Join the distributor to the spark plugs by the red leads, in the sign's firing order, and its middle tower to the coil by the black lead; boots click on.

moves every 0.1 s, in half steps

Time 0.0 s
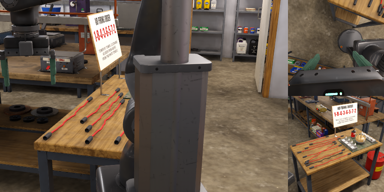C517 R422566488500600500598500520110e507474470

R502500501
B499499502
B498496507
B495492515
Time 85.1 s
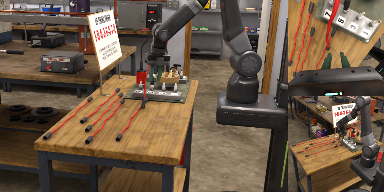C517 R513609665490599503594508532029e578481651

R451536453517562496500
R453540458516552503500
R459546465515542506500
R473550482508526506500
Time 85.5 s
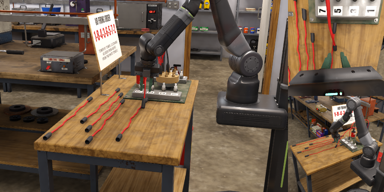C517 R502620655495598519599507491029e562489642

R488548497503512503500
R498528504
R502508501
R504498502499500502500
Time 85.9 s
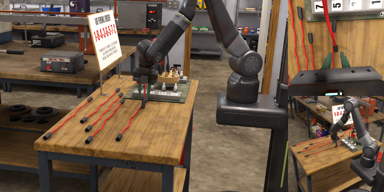C517 R501626655494598520599508488029e556493640

hold
R501504503
R501524507497498501500
R501546513493496501500
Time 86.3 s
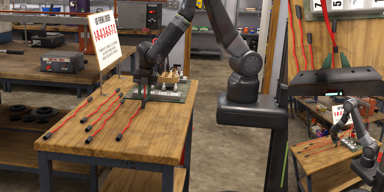C517 R501629656494598518599508489029e555494640

R500552515
R499546513
R500528504
hold
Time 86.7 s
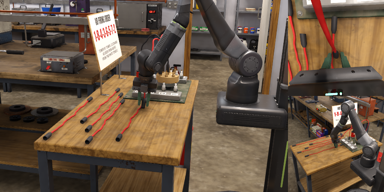C517 R500638658494598517599508489029e547499641

R502498501
hold
hold
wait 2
R503498503
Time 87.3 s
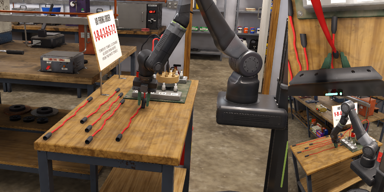C517 R500638658493598517599508489029e547499641

hold
hold
hold
R502498501500500500472
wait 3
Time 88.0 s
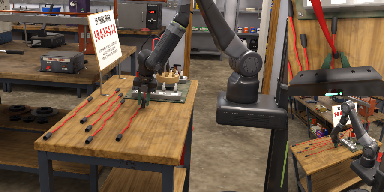C517 R500638659494598517599508489023e547499641

hold
hold
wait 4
R504468502
R508440508503498499500
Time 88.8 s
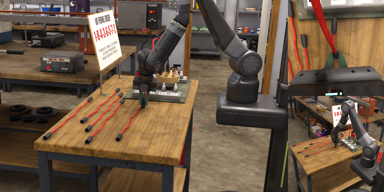C517 R500635659493598517599508489017e549498642

R523432527512498492500
R537440551522498485500
R555448580534500482500
R568454606546500481500
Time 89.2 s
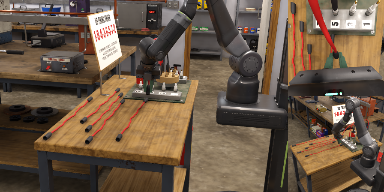C517 R508622669502595531600501492017e558491645

R570452615550502485500
R569448613552506492500
R562456603546508498500
R553470588539506501500
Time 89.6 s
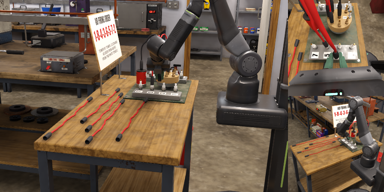C517 R522612693510578562599497487017e562488650

R535498565523504501500
R519520541510502502500
R509520519
hold
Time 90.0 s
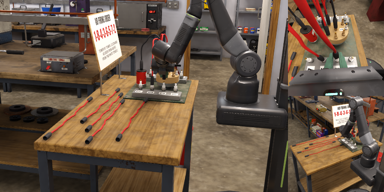C517 R526613703511570570599500485017e559490654

hold
hold
R500512500
R501526498
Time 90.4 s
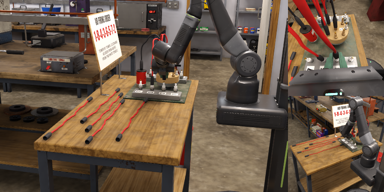C517 R527614703510570570599500485017e558491654

R501532498
R503532499
R502530501
R502530501
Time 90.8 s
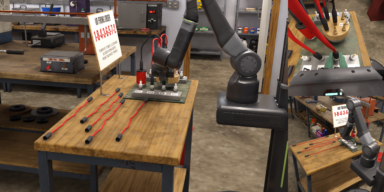C517 R526621703510570571599500485017e551495655

R502522501
R502516501
hold
hold
R502504501
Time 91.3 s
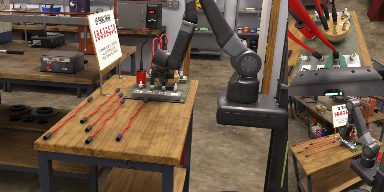C517 R526622703510569572599501485017e550496654

R502496501
R502494501
hold
hold
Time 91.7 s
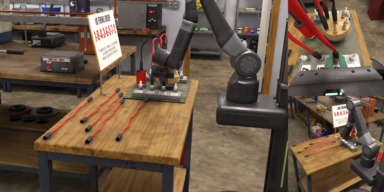C517 R526622703510571570599500485017e551495655

R502494501502500501511
hold
hold
hold
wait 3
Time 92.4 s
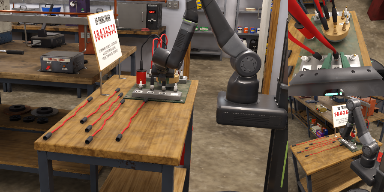C517 R526621703510570570599500485028e551495655

hold
R498484480499498497500
R494470458496492494500
R492478448487482485500
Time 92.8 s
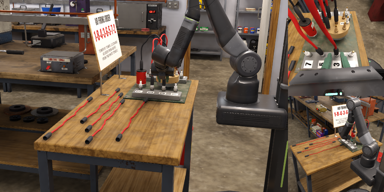C517 R525617697510572569599496490028e555493651

R491496450480470476500
R487514451475456467500
R483524449470446463500
R481528453470440463500
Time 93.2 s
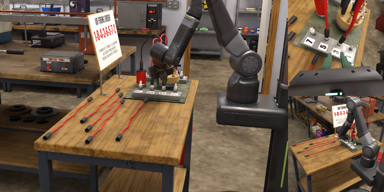C517 R522621686507582557592473527028e558491647

R481526459473436462500
R481520468477434462500
R480514476481434463500
R481508483484434461500
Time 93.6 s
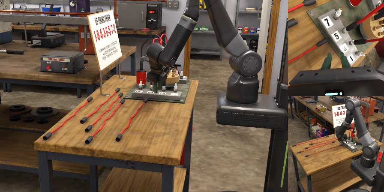C517 R517625680506589546557459571028e556492646

R482502490490434458500
R483498495492434457500
R485494500493436456500
R486492503494436454500
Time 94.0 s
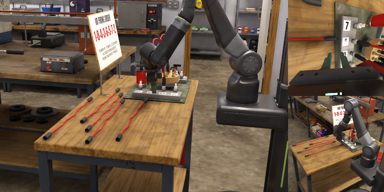C517 R513625679513588545501454589028e553495645

R486492503496436455500
R485490500498436455500
R484488502498436455500
R481490503499436456500
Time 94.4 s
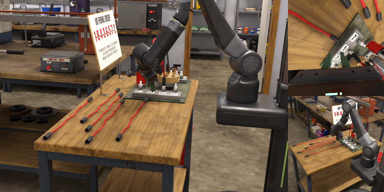C517 R509623679520583552445466576028e549498643

R480490502501436457500
R480494502504436456500
R477498503504438456500
R481508505503448462500
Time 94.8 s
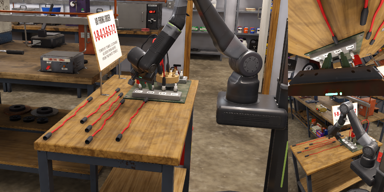C517 R505622679519576561412486545028e545502640

R486518507504460471500
R494530508503474484500
R500538511501488492500
R503526508
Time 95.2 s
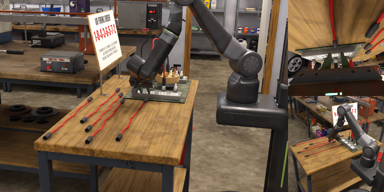C517 R503629681518572567403500525028e539507639

hold
hold
hold
R504520511504500500500
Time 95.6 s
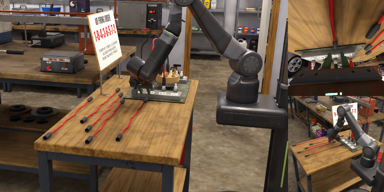C517 R503630681517572567403500525028e538508639

R507540518510502498500
R506546516508502497500
R504540506504502500500
R504524502
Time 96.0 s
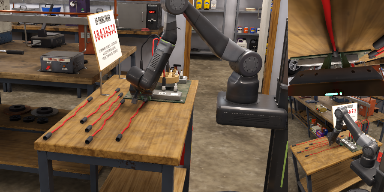C517 R503639684520568571404500527028e531516639

hold
hold
hold
R502500501500500500472
hold
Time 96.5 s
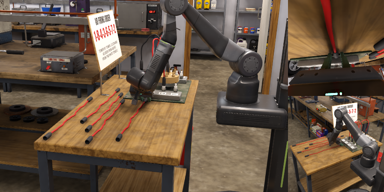C517 R503640684520568571404500527028e530517639

hold
hold
hold
hold
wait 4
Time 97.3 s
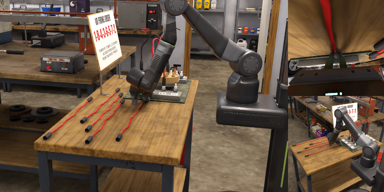C517 R503640684520568571404500527017e530517638

R504474500497500501500
R510448498495504502500
R527442494486512507500
R541448492476520511500
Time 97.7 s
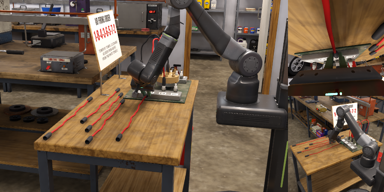C517 R506631683520572566405499531017e537509640

R558456486464528517500
R570462478455536524500
R572462475450542531500
R569462471450546535500
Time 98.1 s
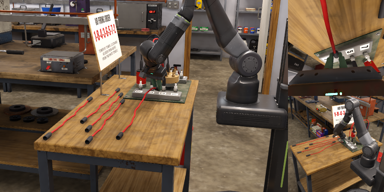C517 R520623679518592535416496554017e557491648

R566462474454548537500
R563460481457550538500
R558458492462552538500
R554460506466552538500
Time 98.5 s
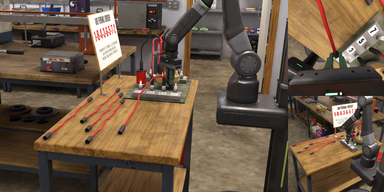C517 R533614675496600500444498583017e584479656

R543466525474544535500
R530474546481536529500
R516478573485530529500
R508478597489528530500
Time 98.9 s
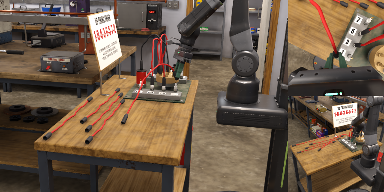C517 R540608682473596489467502594017e600475660

R501478614493530532500
R494478619494532534500
R487478621496532533500
R483482615500530530500
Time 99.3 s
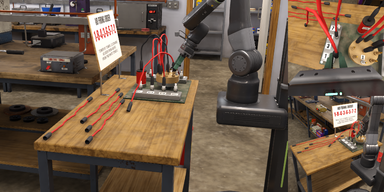C517 R539603711445583494492503600017e600476670

R480492587502524525500
R475500559504516517500
R469512532502508510500
R470520513500504504500
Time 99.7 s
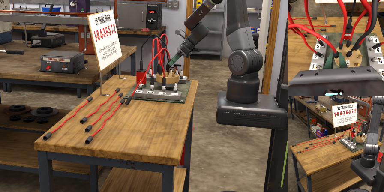C517 R533603725434575503505501600017e596479680

R481516503
R494504499
hold
hold
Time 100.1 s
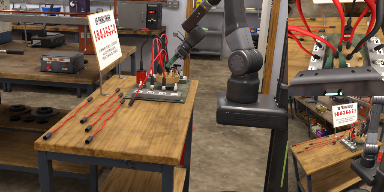C517 R531605726434575503506501600017e594480682

hold
hold
R500500496
hold
hold
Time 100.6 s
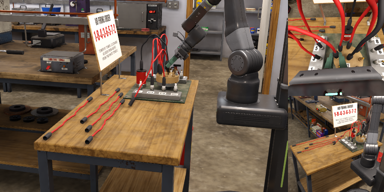C517 R531605726434575503506501600017e593480682

hold
hold
hold
R500510496500500504500
R500522496501500507500
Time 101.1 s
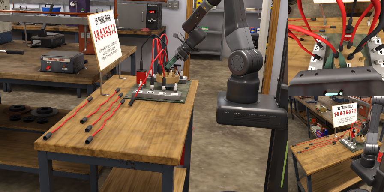C517 R531607725432573503506501600017e593480683

R501530498499500506500
R501532498
R501532498
R501530498
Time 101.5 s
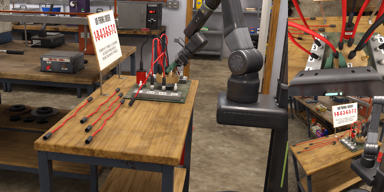C517 R531613725430571503506501600017e590484690

R501524498
hold
hold
R501506498
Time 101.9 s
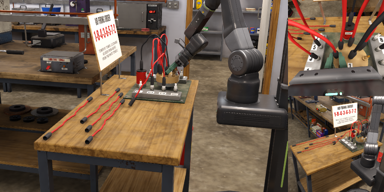C517 R531613725429571503506501600017e589484692

R501496498
R501494498
hold
hold
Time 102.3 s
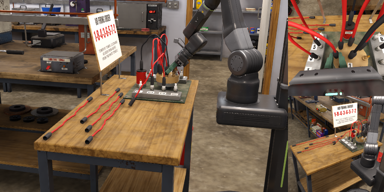C517 R531613725431572503506502600017e589484691

R501494498502500501512
hold
hold
hold
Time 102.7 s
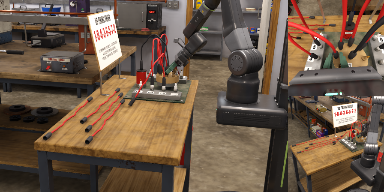C517 R531613725431572503506501600029e589484690

hold
hold
hold
hold
R518480493498502499500
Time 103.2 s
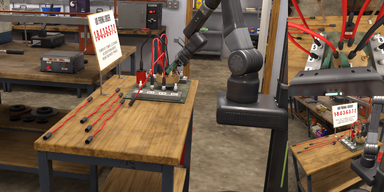C517 R531612725431572503506501600029e590484690

R536456487494506499500
R544436469486516498500
R541430450476524494500
R532436437468532493500
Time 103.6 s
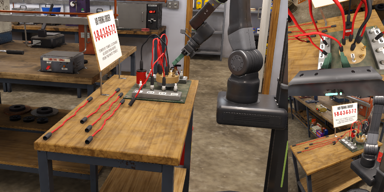C517 R540599718433575503520514597029e602477673

R522448435465536491500
R511462435461536490500
R500472435458534486500
R489482434456532481500
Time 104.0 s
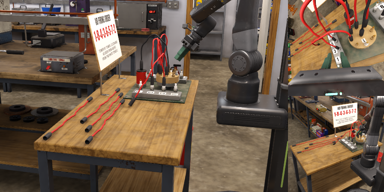C517 R542591703441581496546538580029e614474656

R479490432456530476500
R471500431456530470500
R466508428458530462500
R460516430465532454500
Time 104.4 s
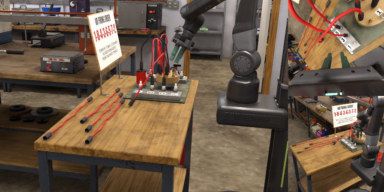C517 R535591688461590481573543553029e613474656

R456522435471536451500
R452524440481540448500
R450526445492546448500
R446528453501552452500
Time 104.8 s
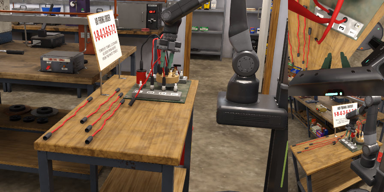C517 R526596677488597478595518527029e595476659

R441530461509558458500
R434530467518562469500
R429532472523566477500
R427534477526568485500
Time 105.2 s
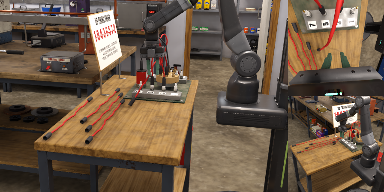C517 R510604668508600494596491475029e574482655

R422536479527570492500
R420538478528570501500
R422542479527570507500
R427550482525564513500
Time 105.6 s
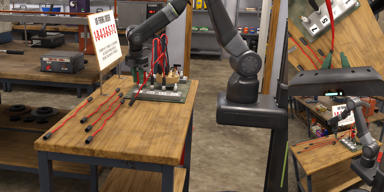C517 R492613664508599511570502429029e557492649

R439558485520556513500
R464556493513536510500
R484548502506516507500
R498528504502506505500
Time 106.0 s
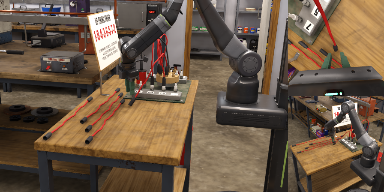C517 R484625662506598518552512415029e545500645

R503508503
hold
hold
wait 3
R503498503
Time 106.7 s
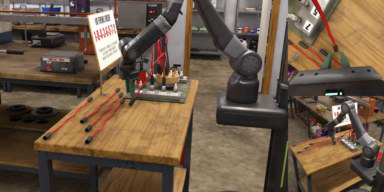C517 R484625663505598518552513415029e545501644

hold
hold
hold
R504524506501500498500
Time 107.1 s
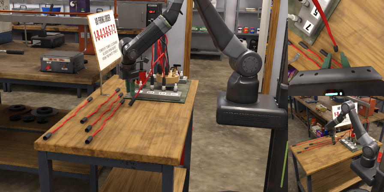C517 R485625663505598518552513415029e545501645

R506548511502502496500
R505556513502502496500
R506550511
R504530506
